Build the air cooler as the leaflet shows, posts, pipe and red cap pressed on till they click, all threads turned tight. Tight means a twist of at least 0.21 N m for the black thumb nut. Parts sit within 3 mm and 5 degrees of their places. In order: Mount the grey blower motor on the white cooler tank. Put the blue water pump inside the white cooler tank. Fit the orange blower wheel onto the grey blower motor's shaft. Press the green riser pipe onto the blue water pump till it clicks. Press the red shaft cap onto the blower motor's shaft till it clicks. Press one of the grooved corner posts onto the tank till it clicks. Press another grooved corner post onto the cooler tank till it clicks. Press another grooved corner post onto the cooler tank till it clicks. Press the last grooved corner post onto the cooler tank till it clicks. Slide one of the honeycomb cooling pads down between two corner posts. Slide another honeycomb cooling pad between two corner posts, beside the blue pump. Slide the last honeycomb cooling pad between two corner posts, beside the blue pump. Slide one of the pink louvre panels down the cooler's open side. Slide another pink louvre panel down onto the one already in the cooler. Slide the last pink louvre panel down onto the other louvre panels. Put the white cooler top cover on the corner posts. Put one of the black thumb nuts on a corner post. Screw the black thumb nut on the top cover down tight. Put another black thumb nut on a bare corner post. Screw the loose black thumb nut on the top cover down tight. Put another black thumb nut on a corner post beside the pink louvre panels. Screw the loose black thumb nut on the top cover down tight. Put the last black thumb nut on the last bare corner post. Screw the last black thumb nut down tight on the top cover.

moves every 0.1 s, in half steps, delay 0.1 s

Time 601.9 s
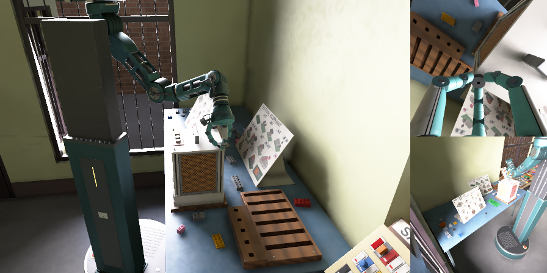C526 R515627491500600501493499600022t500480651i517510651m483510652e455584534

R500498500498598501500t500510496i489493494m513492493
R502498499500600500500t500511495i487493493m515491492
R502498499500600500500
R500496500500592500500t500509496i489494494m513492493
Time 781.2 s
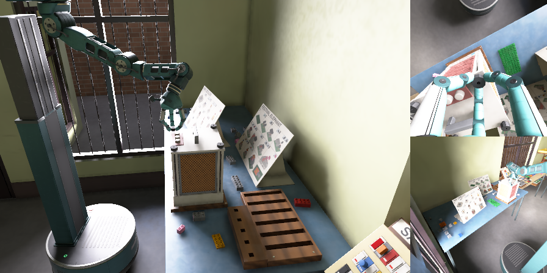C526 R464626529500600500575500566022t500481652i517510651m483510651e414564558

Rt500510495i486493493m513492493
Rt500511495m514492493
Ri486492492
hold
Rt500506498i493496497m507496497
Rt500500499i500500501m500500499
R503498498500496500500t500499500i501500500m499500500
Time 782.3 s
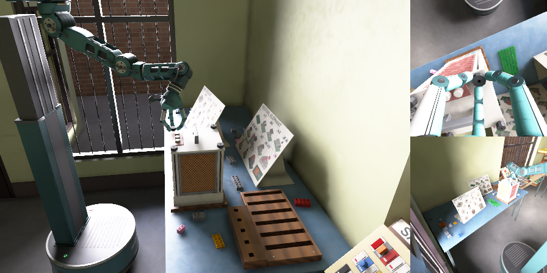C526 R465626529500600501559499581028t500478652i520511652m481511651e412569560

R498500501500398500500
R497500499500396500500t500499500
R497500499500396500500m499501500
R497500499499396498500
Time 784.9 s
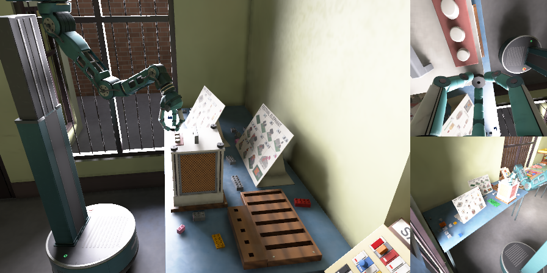C526 R464626529500600500423500564023t500480653i517510652m482510652e392591561

R498500501500598500500t500507497i494496497m507496497
R498500501500602500500t500508496i492496496m508495496
R500500500498604501500t500509496i491495495m510494495
R500498500498604501500t500510495i489494494m511493494
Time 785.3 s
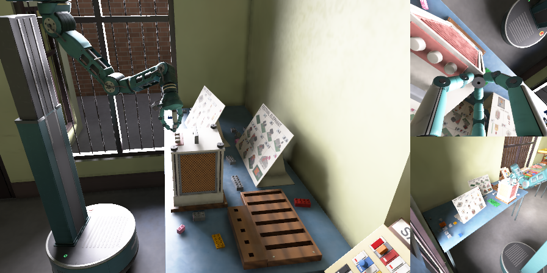C526 R464626529500600501484500599022t500481652i517510651m483510651e399585563

R501498502500604500500t500511495i488493494m513492494
R501498502500604500500t500512495i487492493m513492493
R500498500500604500500
R500498500500596500500
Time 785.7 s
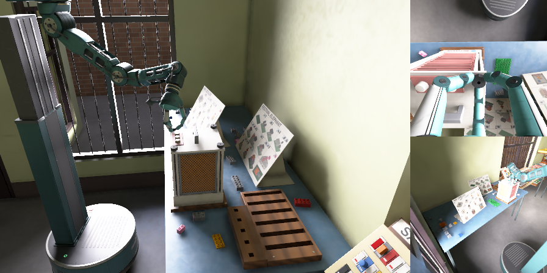C526 R464627529500600500555500584021t500481652i517510651m484510651e410572561

R498498501500562500500
hold
R498498501500504500500t500507497i492495496m508495496
Ri492495496
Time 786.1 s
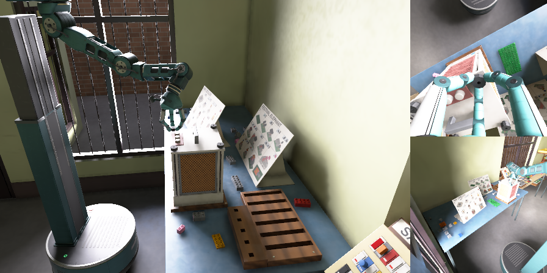C526 R464626529500600500576500565022t500481652i517510651m483510651e414565558

Ri492495496m508495496
Rt500506497i494496497m506496497
Rt500502499i498499499m502499499
R500498500500498500500t500499500i501500500m499500500
R500498500500494500500t500499500
R500498500500486500500t500498500i501501500m499501500
R501500502500454500500t500498500i502501500m498501500
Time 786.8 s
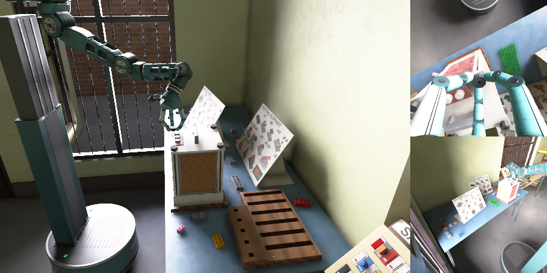C526 R464626529500600500572500569026t500479652i518511652m481511652e413565559

R501502502500420500500t500498500
R498502501500400500500t500498500
R497500499500396500500t500498500i501501500m499501500
R497500499500398500500t500498500
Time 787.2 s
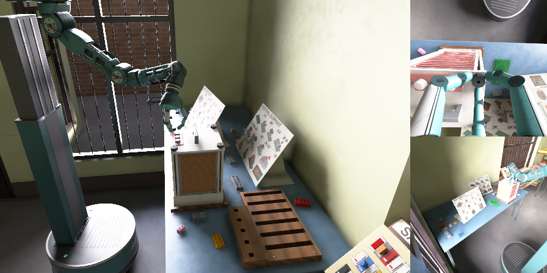C526 R465626530500600501517499599030t500476652i520512652m480512652e404580562

R497500499500398500500i502501501m499501501
R499500498500396500500
R499500498500396500500
R500500500499396498500
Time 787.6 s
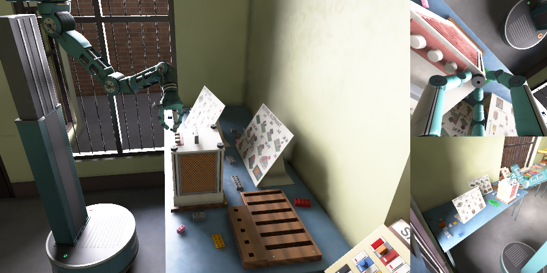C526 R464626530499600501446499584033t500475652i522512652m479512653e395589562

R499500498499404498500
R499500498499438498500
hold
hold
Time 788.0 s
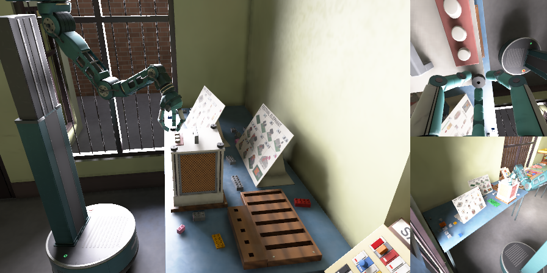C526 R464626529500600500414501551033t500475652i522513652m479512653e391592560

hold
Rt500505500i496498500m505497500
R498500501501502502500
R500500500501504502500t500505500i496497500
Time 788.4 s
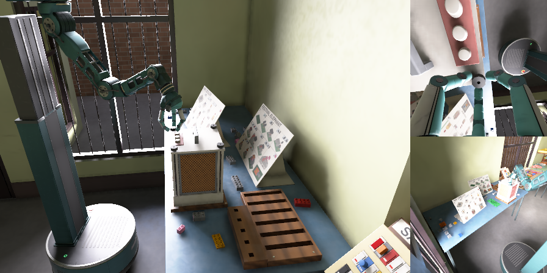C526 R464626529500600500414500552027t500479652i519511653m482511653e391592560

R500500500500514500500t500503499i495497498m505497498
R500500500500546500500t500506497i491495496m509495495
R500500500500580500500t500506497m510494495
R500500500500600500500t500508497i491495496m511494495
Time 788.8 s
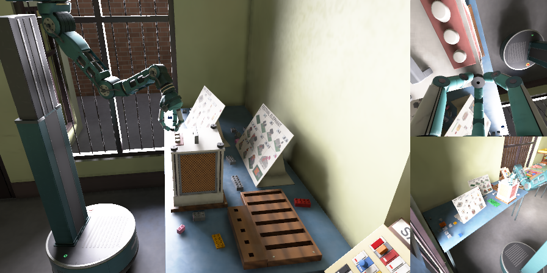C526 R464627530500600501434499575022t500480652i516510652m483510652e393590561

R500498500498604501500t500509496i490494495m512493494
R500498500498604501500t500510496i489494494m513492493
R502498499500604500500t500511495i487493493m515491492
R502498499500604500500t500512495i487492493
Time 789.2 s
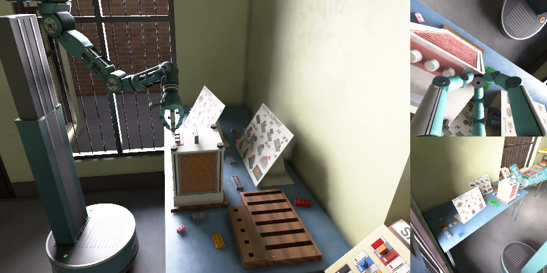C526 R464627530500600501502499600021t500480652i516509651m484509652e402582563

R500498500500604500500m515491492
R500498500500602500500
R499498498500596500500m515491492
R499498498498562501500
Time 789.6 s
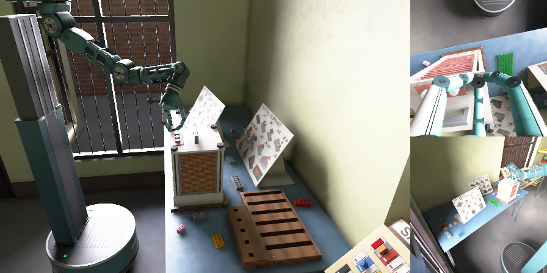C526 R465627530500600500568499574021t500481652i516509651m484509652e412568559

R499498498498526501500t500510495i489494494m512492493
Rt500511495i488493493m514491492
Ri487492493m515490492
Rt500507497i492495496m509494495
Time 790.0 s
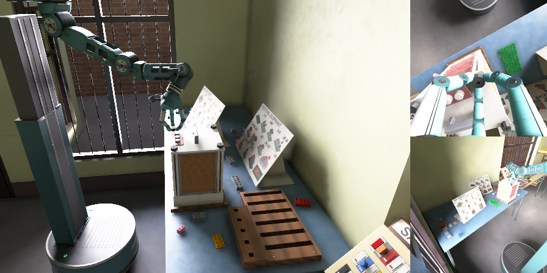C526 R465627530500600500576500565021t500481652i516509651m484509652e414564558

Rt500502499i497498499m503498499
R499498498500496500500t500499500i501500500m499500500
R499498498500494500500t500499500
R499498498502486499500t500498500i501501500m499501500
R500500500502454499500t500498500i501501500m498501500
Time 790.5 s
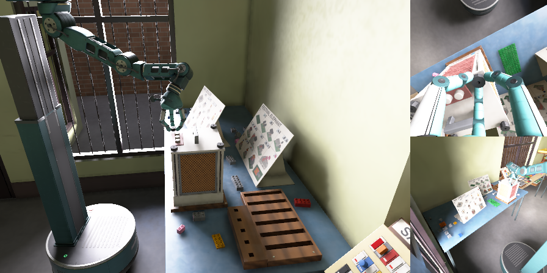C526 R465626529500600500574500567025t500479652i518510652m482510653e414565559

R500500500500420500500t500497500i502501500m498501500
R498502501500400500500t500498500i501501499
R498500501500396500500t500499500
R497500502500396500500i501501500m498501500
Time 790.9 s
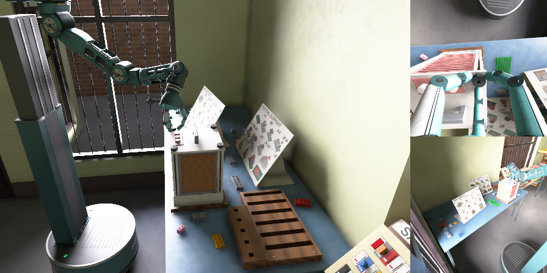C526 R465626529500600501526499597030t500476652i520512652m480511653e405579562

R498500501499396498500t500499500
R499500498499398498500i501501501
R499500498500398500500
R499500498500396500500
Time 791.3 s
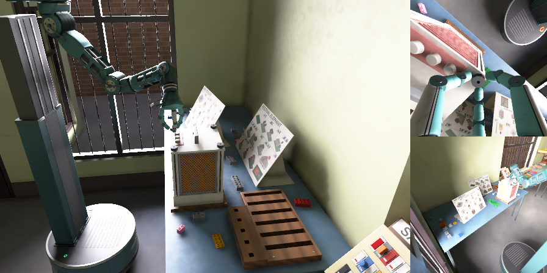C526 R465626530500600500454500589033t500475652i521512652m479512653e395589562

R499500498500402500500
R499500498499438498500
R500500500499476498500
hold
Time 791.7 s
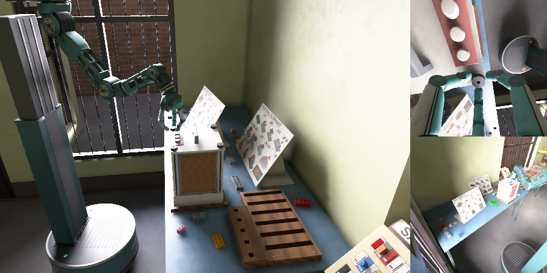C526 R464626529500600500414500552033t500475652i521512653m478512653e391592560

hold
Rt500502500i497499500m503498500
R500500500501502502500t500504500i496497500m505497500
R499500498501506502500t500504500
